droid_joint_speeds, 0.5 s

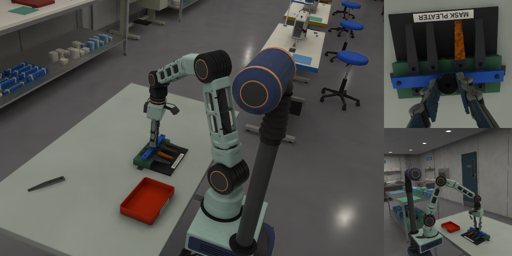R joints 21 17 -14 109 5 55 -49, 402 -235 937, 0 1 -100, -20 98 1, 30. Torso joints 279. Base. Camera -122 1035 1828, 24 -83 -51, -93 -34 12

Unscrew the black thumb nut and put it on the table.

[0.31, -0.02, 0.36, -0.01, -0.13, 0.01, -2.14, 1.00, 0.000, 0.000, 0.000, 0.000]
